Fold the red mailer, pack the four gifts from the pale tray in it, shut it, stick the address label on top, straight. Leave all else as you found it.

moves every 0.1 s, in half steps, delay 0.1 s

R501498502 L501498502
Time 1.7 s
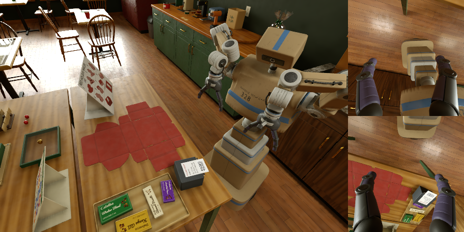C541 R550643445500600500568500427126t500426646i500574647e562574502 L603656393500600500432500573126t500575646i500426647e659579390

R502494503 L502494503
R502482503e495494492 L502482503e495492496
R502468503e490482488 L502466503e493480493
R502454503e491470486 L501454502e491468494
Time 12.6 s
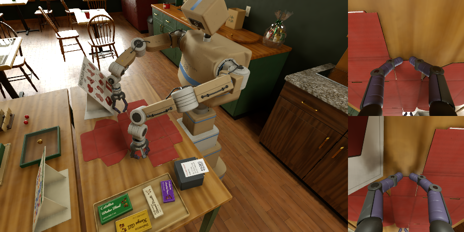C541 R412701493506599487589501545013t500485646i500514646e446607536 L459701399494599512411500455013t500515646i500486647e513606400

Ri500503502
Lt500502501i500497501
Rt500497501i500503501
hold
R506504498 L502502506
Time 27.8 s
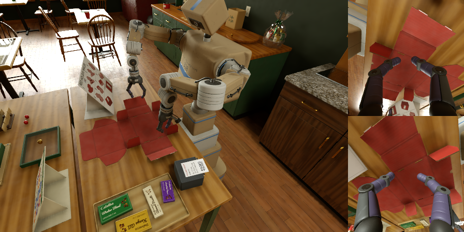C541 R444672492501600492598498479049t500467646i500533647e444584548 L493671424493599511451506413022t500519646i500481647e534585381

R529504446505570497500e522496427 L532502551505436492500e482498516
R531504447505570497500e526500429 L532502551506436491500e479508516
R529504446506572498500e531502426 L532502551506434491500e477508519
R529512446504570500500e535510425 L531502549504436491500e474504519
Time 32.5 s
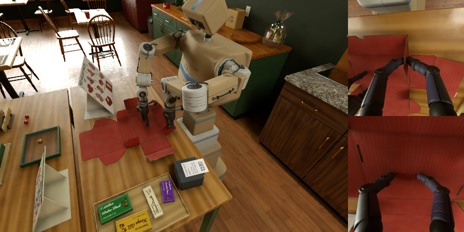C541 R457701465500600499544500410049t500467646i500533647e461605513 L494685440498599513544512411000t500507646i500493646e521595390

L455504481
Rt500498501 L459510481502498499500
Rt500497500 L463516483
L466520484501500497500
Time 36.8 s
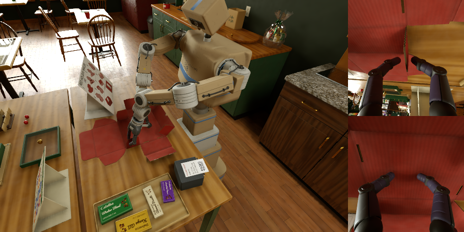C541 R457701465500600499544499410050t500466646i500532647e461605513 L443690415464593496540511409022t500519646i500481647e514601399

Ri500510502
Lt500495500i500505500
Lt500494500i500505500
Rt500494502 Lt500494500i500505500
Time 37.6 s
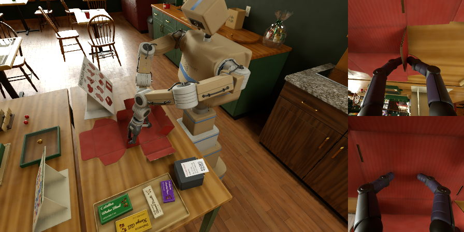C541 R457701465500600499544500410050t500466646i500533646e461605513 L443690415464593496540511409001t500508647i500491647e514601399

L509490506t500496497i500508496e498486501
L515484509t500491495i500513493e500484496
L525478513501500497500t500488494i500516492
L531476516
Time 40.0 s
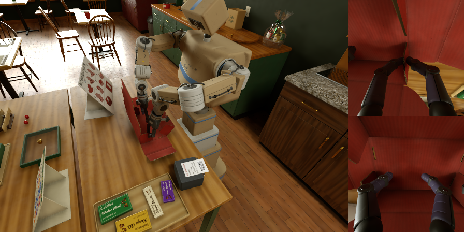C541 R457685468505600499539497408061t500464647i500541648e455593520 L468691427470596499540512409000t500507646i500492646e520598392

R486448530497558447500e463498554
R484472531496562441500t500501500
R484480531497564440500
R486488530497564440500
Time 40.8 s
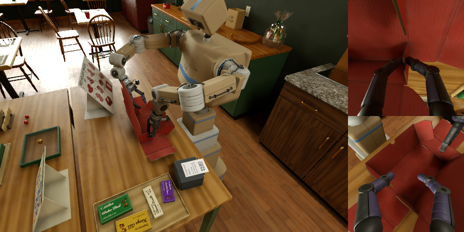C541 R452673478561570463450498413051t500466646i500534647e442609550 L469691427471596499540512409000t500507645i500492646e520598392

R493496530496564441500
R494500528494564442500
R490504525495562444500
R484522515495548456500
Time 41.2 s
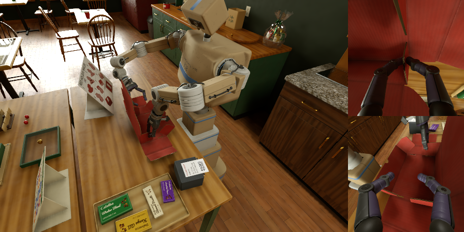C541 R450672483560543433421523443051t500466646i500534647e445628573 L468691428471596499540512409000t500507645i500492646e520598392

R479538504495532470500
R486540497498516485500
R495530496
R503518498
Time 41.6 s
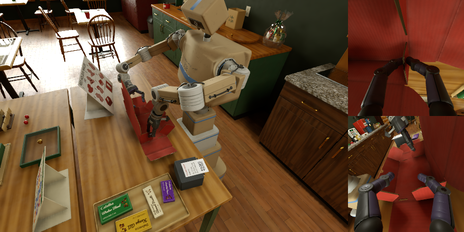C541 R445679484553531421417538459051t500466646i500534647e449635574 L468691428471596499540512409000t500507645i500492646e520598392

R504512500
R506510501
Ri500505501
Ri500507501
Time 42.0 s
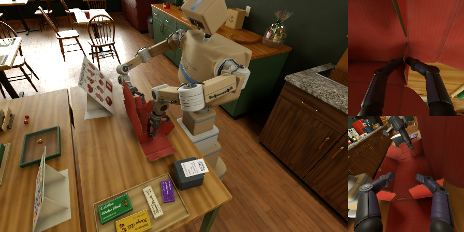C541 R445681484552531421416536459045t500466646i500528646e449635574 L469691428471596499540512409000t500507646i500492646e519598392

Ri500508501
Ri500509501 Lt500493497i500512494
Ri500510501 Lt500498499i500504498
Ri500511501 Lt500501500i500499500
Ri500512501 Lt500503500i500497500
Ri500513501 Lt500505500i500495500
R504506500i500514501 Lt500512500i500489500
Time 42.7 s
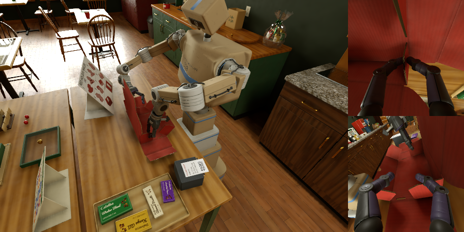C541 R445681484552531420416536459046t500466646i500529646e449635574 L469691427471596499540512409004t500510646i500489647e519598392

Ri500514501 Lt500510500i500491500
Ri500515501 Lt500506500i500494500
Ri500516500 Li500498500
Ri500516500
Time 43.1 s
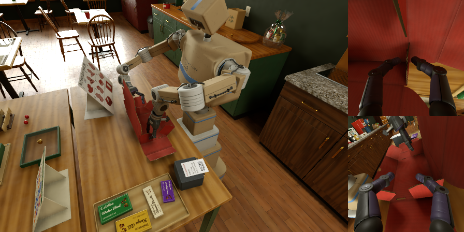C541 R445681484552531420416536459047t500466646i500530647e449635573 L469691428471596499540512409022t500520646i500481647e519598392

Ri500516500 L502492499
Ri500516500 L503458501
Ri500516500 L509422504501500497500
Ri500517500 L532418517502500496500
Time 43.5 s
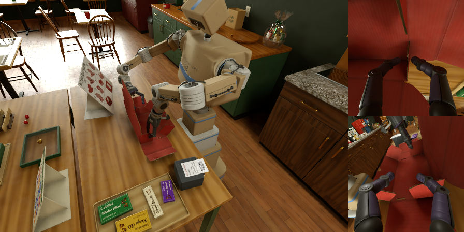C541 R445680484552531420416535459048t500466646i500531647e449635574 L469683428471596500540512409022t500520646i500481647e521593391

L560442528505500492500
L579474535504500488500e508476497
Ri500516500 L580502537504500488500e499490506
Ri500516500 L559532529504500491500
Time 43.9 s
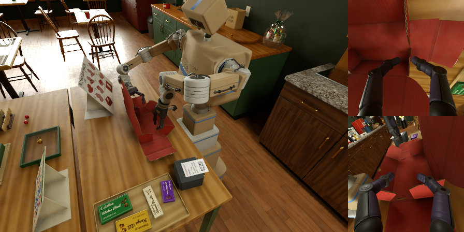C541 R445680484552531420416535459049t500466646i500532647e449635574 L483677434477597502541512410022t500520646i500481647e522587390

L530554514
Ri500516500 L510552505
L503538501
L503520501
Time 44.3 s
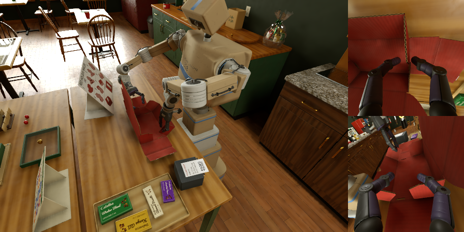C541 R445680484552531420416535459049t500466646i500532647e449635574 L487687436479598503541512410022t500520646i500481647e521595391

L503506501
hold
hold
Ri500516500 Lt500495500i500505500
hold
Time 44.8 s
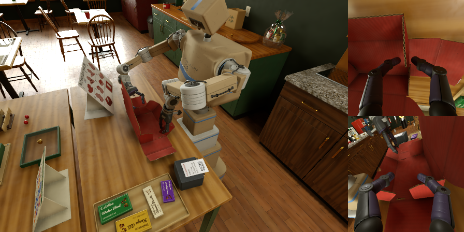C541 R445680484552531420416535459050t500466646i500533647e449635574 L487688436479598503541512410020t500518646i500481647e521595391

Lt500495500i500505500
Lt500495500i500505500
Lt500495500i500505500
Lt500495500i500505500
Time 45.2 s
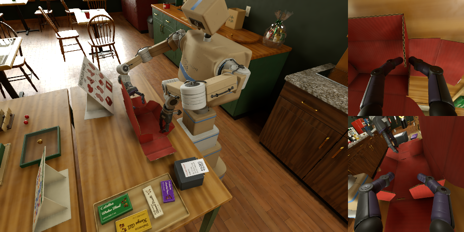C541 R445680484552531420416535459050t500466646i500533647e449635574 L487688436479598503541512410007t500512646i500488647e521595391

Lt500495500i500505500
Ri500517500 Lt500495500i500505500
Lt500498500i500505500
Lt500496498i500508497
Ri500516500 Lt500491495i500514492
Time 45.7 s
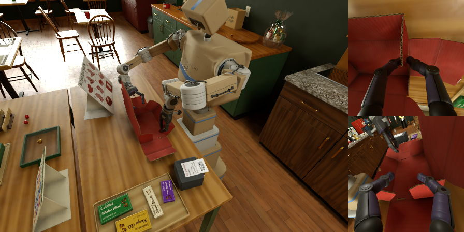C541 R445680484552531420416535459050t500466646i500533647e449635574 L487688436479598503541512410000t500508647i500492648e521595391

Lt500487493i500519489
L499500498i500518490
L493504497502500496500t500487494i500519491
L486510492505500492500
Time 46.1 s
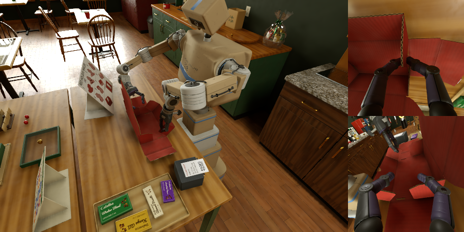C541 R445680484552531420416535459050t500466646i500533647e449635574 L486688436480598504542512410000t500507645i500493646e521596391

L481514488507500488500
L477518486506500487500
L478522488508500486500
Ri500515500 L481526488508500486500
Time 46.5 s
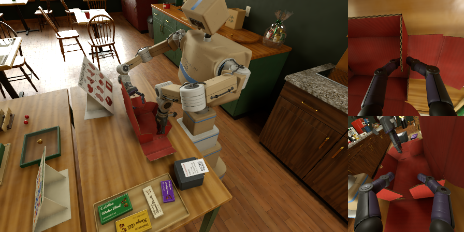C541 R445680484552531420416535459050t500466646i500533647e449635574 L482692434489599508543512410000t500506645i500493646e520598391

L484528489508500486500
R507512503497502499500 L487528491504500488500
R510516505484504505500 L491526494504500491500
R513520506478504510500 L495520496
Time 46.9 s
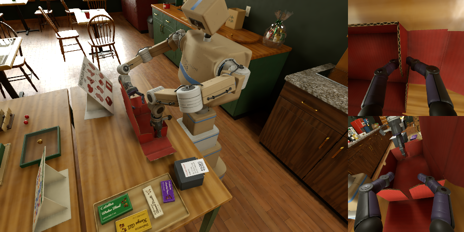C541 R445681484550528418414530458052t500466646i500535647e450637576 L478697432498599513544512411000t500506645i500492647e517602394

R510518505479504508500 L499512498
R509516504484504505500i500512500 L502506499500500500500
R508514502483502504500i500510500
R508516502480502506500i500508500
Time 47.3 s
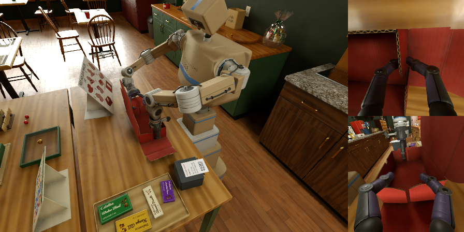C541 R446682485546519413411516457056t500466646i500538647e454642579 L478698432499599513544512411000t500506645i500492647e517603395

R509518504478502510500i500506500
R509520504478502510500i500504500
R508518502481502507500i500503500
R506514501488500503500i500501500
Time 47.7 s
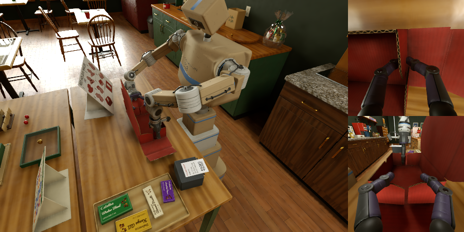C541 R447684485543507410410501456056t500466646i500539647e456645579 L478698432499599513544512411000t500506645i500492647e517603395

R506510501496500500500i500501500
R504508500t500504499i500495499
Rt500509498i500486497
Rt500514497i500478496
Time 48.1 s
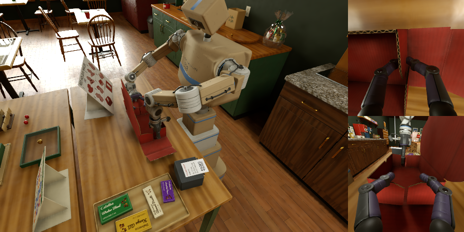C541 R447685485543505410410499456049t500469645i500534646e456646578 L478698432499599513544512411000t500506645i500492647e517603395

Rt500512497i500482496
Rt500505499i500490498
Rt500499501i500496500 Lt500489495i500519490
Rt500498501i500498501 Lt500495498i500509496
Rt500497501i500501501 Lt500501500i500500501
Rt500497502i500504502 Lt500502500i500498500
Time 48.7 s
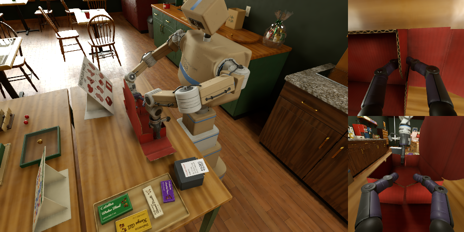C541 R447685485543505410410499457032t500475645i500524645e456645578 L478698432499599513544512411000t500507646i500492647e517603395

Rt500496502i500504502 Lt500504500i500496500
Ri500505501 L504500500t500512500i500489499
Rt500496501i500504501 Lt500525500i500476499
Ri500504501 Lt500530500i500471499
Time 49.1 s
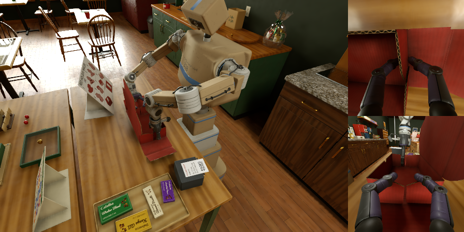C541 R447685485543505410410499457037t500473646i500526646e456646578 L478699432499599513544512411023t500520646i500481647e517603394

Ri500504501 Lt500521500i500478500
Rt500496500
hold
hold
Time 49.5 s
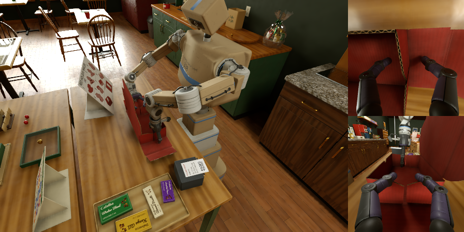C541 R447685485543505410410499457039t500472646i500528647e456646578 L478698432499599513544512411065t500541646i500460647e517603394

Ri500503500
L502466499
L502418499
L508398486500516507500e524430478
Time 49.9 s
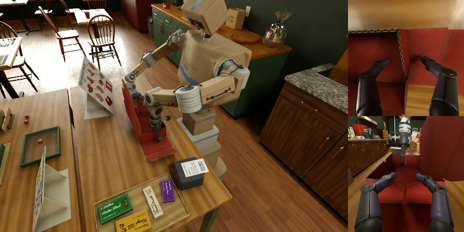C541 R447685485543505410410499457040t500472646i500528647e456646578 L478691432499599513544512411065t500541646i500459647e518599393

Rt500497500 L516408469502538515500e544434460
L520436454504554521500e559452448
L522466448503560524500e564480445
L522488446503562527500e571500443
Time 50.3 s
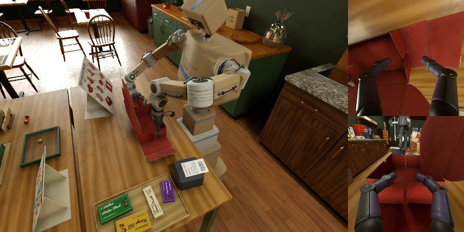C541 R447685485543505410410499457040t500472646i500528647e456646578 L481677424490598517510518402065t500541646i500459647e530588383

R506508501 L522494446503564527500e573506447
Rt500497501 L522496446503564527500e573506454
Ri500502500 L521496444504564528500e571508462
R506510501 L521498444504566528500
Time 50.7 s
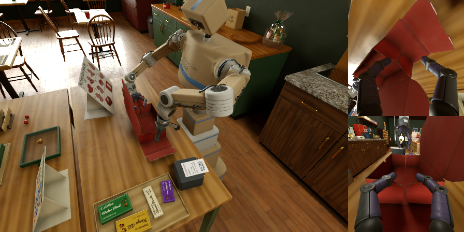C541 R447685485543505410410499457041t500471646i500528647e456646578 L485677412480595526462517409066t500541646i500459647e545589373

R506512501t500497501 L519498445504564528500
R506514501 L518502443503566527500
R505516504 L516508440503564527500
R505516504 L513532435502558525500
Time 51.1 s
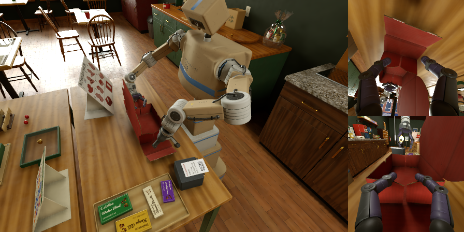C541 R447685485543504410410499456038t500472646i500527646e456645577 L489677400477589539423508437066t500541646i500459647e556592369

L505560430501546521500
L497576436501530513500
Rt500495501 L492576450
Ri500505501 L494558468
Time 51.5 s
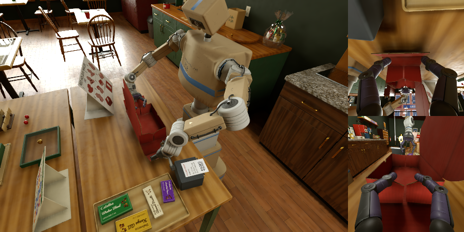C541 R447685485543505410410499456038t500472646i500526646e456645577 L489692387479586546410501456066t500541646i500459647e551600370

L498526489498500501500
Rt500496500 L500504500
hold
Rt500497500
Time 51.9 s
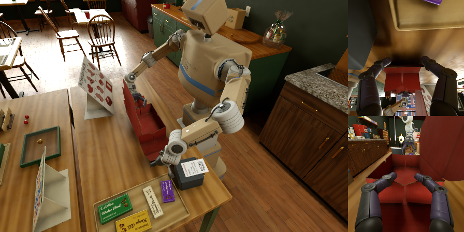C541 R447685485543505410410499456038t500472646i500527647e456645577 L488695386478586545410500456066t500541646i500459647e550602370

L496506509
L491522520498498501500
L486526535
L487518546
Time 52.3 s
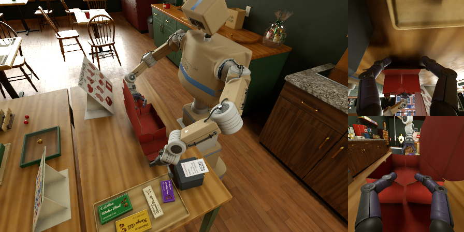C541 R447685485543505410410499456038t500472646i500527647e456645577 L487699389478587545410500456066t500541646i500459647e548605371

L488500548510500501500
L492486543525500503500
Rt500497501 L494478535537498495500
L496478524540498484500
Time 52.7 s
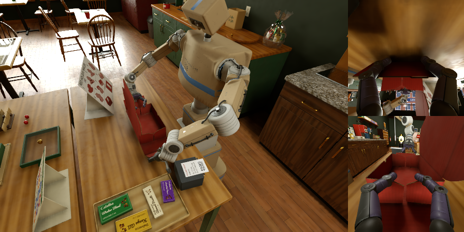C541 R447685485543505410410499456038t500472646i500527647e456645577 L485698398478579557411507456066t500541646i500459647e547608372

L494480520542498476500
L496480519539498473500
R505516504 L492474524538496466500
Rt500498500 L488464534535490454500
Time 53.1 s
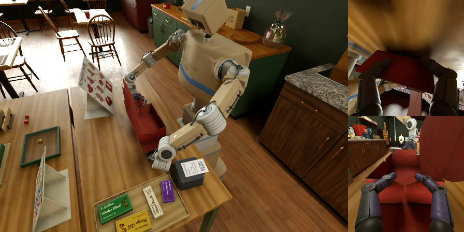C541 R447685485543505410410499456039t500472646i500527647e456645577 L484693402491563577416536460065t500541646i500459647e534614380

L484462541528482451500
Ri500504500 L483468544521474456500
Rt500499500 L480474546510464460500
Rt500499500 L479476553501458461500
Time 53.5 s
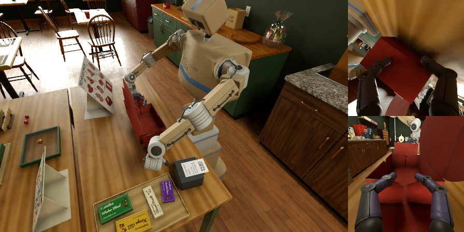C541 R447685484543504410410499456038t500472646i500527646e456646577 L480687410494553585440566455067t500541646i500458647e527617386

L481470555491466468500
L481464555484480479500
L478466552478494488500i500502500
L477474553472500489500
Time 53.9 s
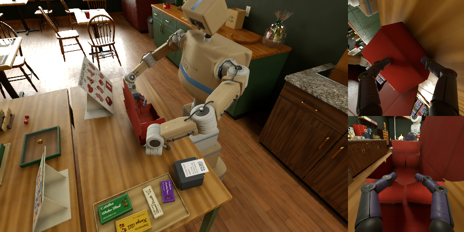C541 R447685484543504410410499456038t500473646i500527646e456646577 L475681421490562578461569440066t500541646i500459646e532615381

Ri500504501 L478484552460500492500
L482492547446496497500
Rt500498501 L488498541432488498500
L491502534423478499500e452448533
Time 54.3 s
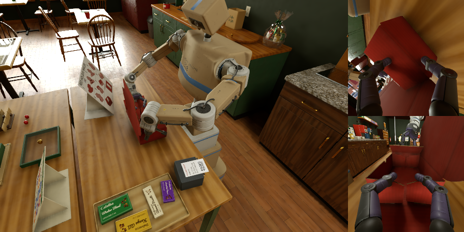C541 R447685484543504410410499456038t500473646i500527647e456646577 L471680429491586551466545417065t500541646i500460646e529611383

L494508528420478501500i500499501e435426558
Re500502493 L498512520425488505500e422418583
L502512511434500509500e429428597
L503510505441508511500e441438597
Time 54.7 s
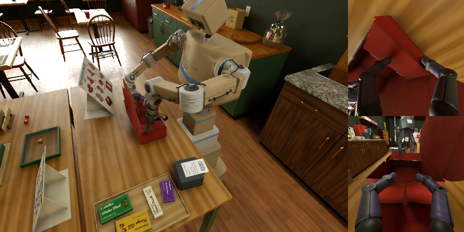C541 R447685485544504410410499456039t500472646i500527647e456646577 L470683432485599501474497404066t500541646i500459647e516595397

Ri500503500 L504508500457508511500e460462575
hold
L502502496494502502500
Li500501500
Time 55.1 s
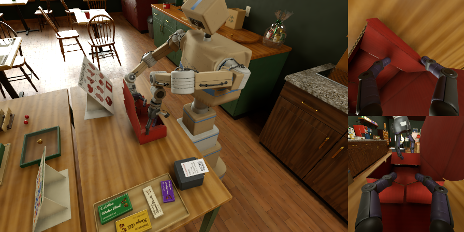C541 R447685485544504410410499456039t500472647i500527647e456645577 L470684432480596483471477407067t500541646i500458647e511591406

Rt500499499
Rt500498499i500504500
R504510502t500492499i500510500 Li500502499
R504500502t500491500i500511500 Li500503499
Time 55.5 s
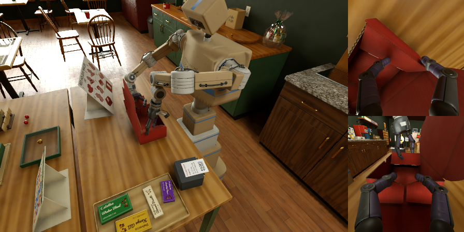C541 R447685485543505410410499456039t500471645i500527646e456645577 L470684432480596483470477407067t500541646i500458647e511591406

R504498502t500491500i500512500
R506500501t500493501 Li500502500
Ri500507500 L503500501495512503500
Rt500504500i500493499 L502506499486530509500
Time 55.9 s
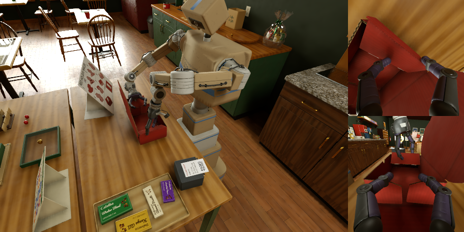C541 R447684485543505410410499457056t500464646i500536646e456645578 L470684432479596482468476408066t500542646i500459646e511591406

Rt500515497i500478495 L503510498478540510500i500502501
Rt500525494i500464489 L505510497470538509500
R504506500t500523493i500467488 L508508497469532510500
R504508500t500508498i500489497 L509510499467530511500e478496562
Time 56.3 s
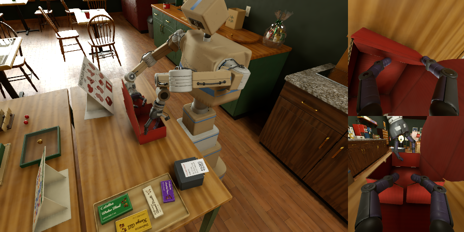C541 R447685485543505410410500457003t500487641i500506638e456645578 L470686431466590472449458425066t500543646i500460647e508591412

R503508498t500493503i500509505 L508508497469530510500e480492562
R506506498t500486505i500518508 L508506495474530507500t500497500i500499500e487498546
R503504498t500486504i500520507 L508506495479528501500
Rt500488503i500519506 L507504496481522496500t500496500
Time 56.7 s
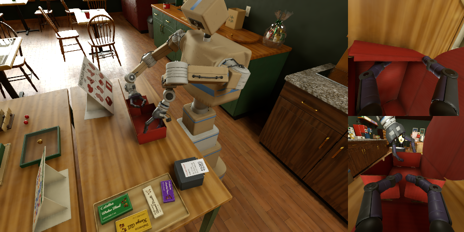C541 R447685485544504410410499456011t500481643i500509641e456646577 L471687431455582465439443446067t500544646i500460647e505590421

Rt500490502i500518505 L505502497485516495500t500495500
R501508502t500491502i500518505 L505500497491512496500i500499500
L507502496496510498500t500494500
Rt500492502i500517504 Li500499500
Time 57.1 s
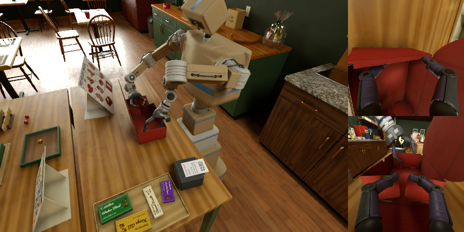C541 R447685485544504410410499456021t500476644i500513642e456646577 L470687431452580464434440455066t500542646i500460647e505590423

Ri500517504 Lt500495500
Rt500495501
Li500498500
R498510501
